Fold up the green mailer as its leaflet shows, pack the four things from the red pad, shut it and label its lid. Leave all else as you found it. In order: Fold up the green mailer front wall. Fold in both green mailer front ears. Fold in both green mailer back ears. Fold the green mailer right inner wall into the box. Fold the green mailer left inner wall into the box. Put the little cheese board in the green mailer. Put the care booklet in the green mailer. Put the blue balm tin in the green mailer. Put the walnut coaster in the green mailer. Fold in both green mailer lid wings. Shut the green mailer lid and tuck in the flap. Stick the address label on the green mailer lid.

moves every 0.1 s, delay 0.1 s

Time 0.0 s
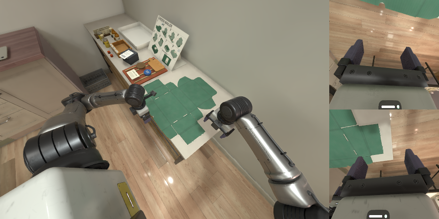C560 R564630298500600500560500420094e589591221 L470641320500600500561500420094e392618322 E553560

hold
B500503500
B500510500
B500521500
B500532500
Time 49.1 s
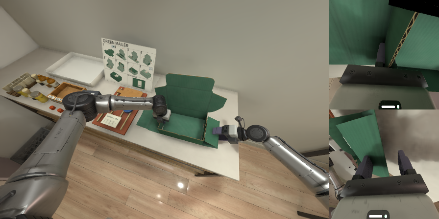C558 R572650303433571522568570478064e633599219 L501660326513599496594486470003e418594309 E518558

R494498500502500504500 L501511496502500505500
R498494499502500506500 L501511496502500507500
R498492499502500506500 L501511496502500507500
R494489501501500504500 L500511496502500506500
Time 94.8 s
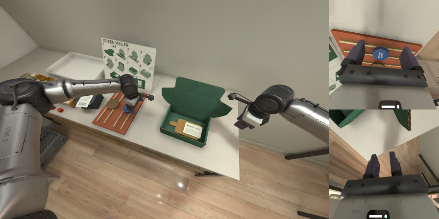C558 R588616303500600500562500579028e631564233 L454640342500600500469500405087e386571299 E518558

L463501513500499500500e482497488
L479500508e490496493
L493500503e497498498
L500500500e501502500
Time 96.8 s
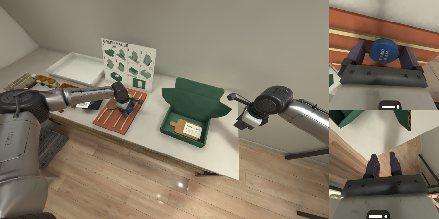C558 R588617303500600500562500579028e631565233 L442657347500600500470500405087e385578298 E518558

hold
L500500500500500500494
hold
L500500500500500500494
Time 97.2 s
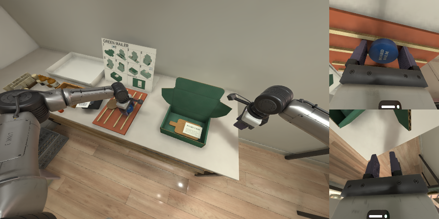C558 R588617303500600500562500579028e631565233 L442657346500600500470500405077e385578298 E518558

hold
L500500500500500500494
hold
L500500500500500500494
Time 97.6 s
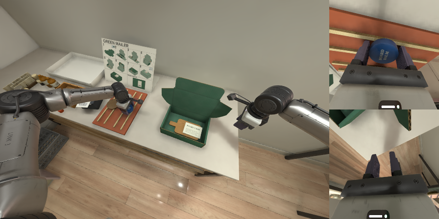C558 R588617303500600500562500579028e631565233 L442657346500600500470500405066e385578298 E518558

hold
L500500500500500500494
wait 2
L500489500
L500478500
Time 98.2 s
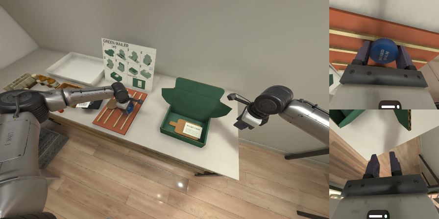C558 R588617303500600500562500579028e631564233 L441657346500600500470500405065e384578297 E518558

L502469500
L506465498
L519468494
L532477489e513488510
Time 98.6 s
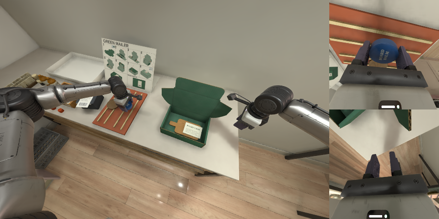C558 R588617303500600500562500579028e631565233 L444643346500600500470500405065e383573297 E518558

L543488486500501500500
L547495485
L549499483500501500500
L550500483500502500500
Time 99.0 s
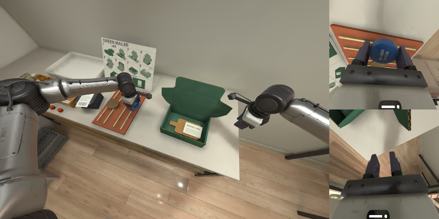C558 R588616303500600500562500579028e631564233 L462638340500600501469500405065e394570304 E518558

L550500483e535498516
L549500483
L549499484500501500500
L549500483
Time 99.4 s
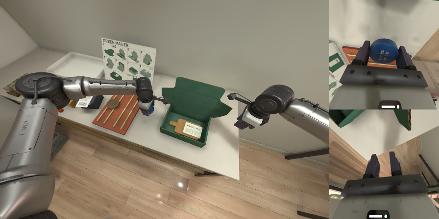C558 R588616303500600500562500579028e631564233 L484638333500600501467500406065e411571311 E518558

L549499483500501499500e543500510
L549500483
L549499484500501500500
L548500484
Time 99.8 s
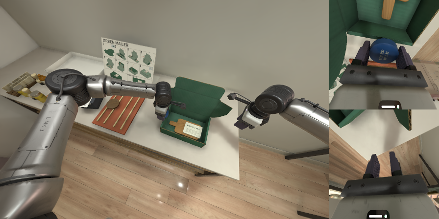C558 R588616303500600500562500579028e631564233 L505638325500600500466500406065e430571314 E518558

L543499485500501500500
L535499488e532501499
L520499493500501499500e519498500
hold
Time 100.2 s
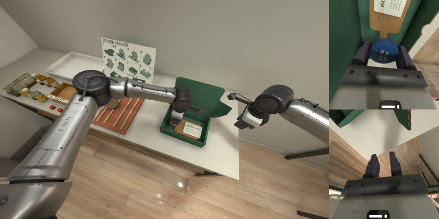C558 R588617303500600500562500579028e630565233 L523639320500600500465500407065e444573314 E518558

L498501500
L499498501500500500500
L501502501
L500510500
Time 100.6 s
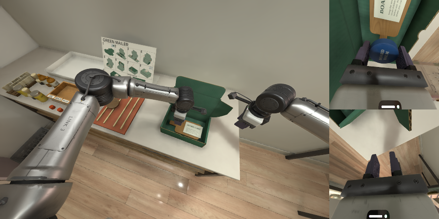C558 R588615303500600500562500579028e631564233 L523637320500600500464500407065e444571314 E518558

L499520499
L499529499
L500534500
L500533500
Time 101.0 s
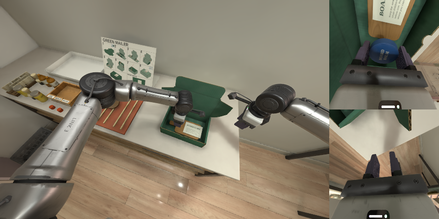C558 R588615303500600500562500579028e631564233 L523646320500600500464500407065e445579314 E518558

L500528500
L500520500
L500512500500500500521e504503499
L500505500e501500499
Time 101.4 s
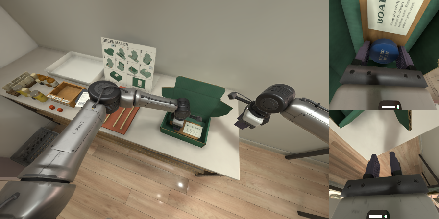C558 R588615303500600500562500579028e631564233 L523657320500600500464500407065e446584313 E518558

Le502498500
hold
hold
hold
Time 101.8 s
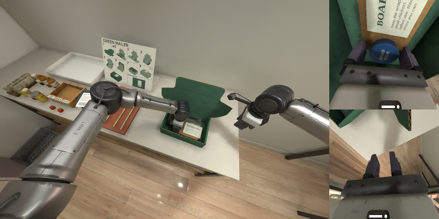C558 R588616303500600500562500579028e631564233 L523659320500600500464500407086e447584313 E518558

hold
hold
hold
L500484500
L499468501
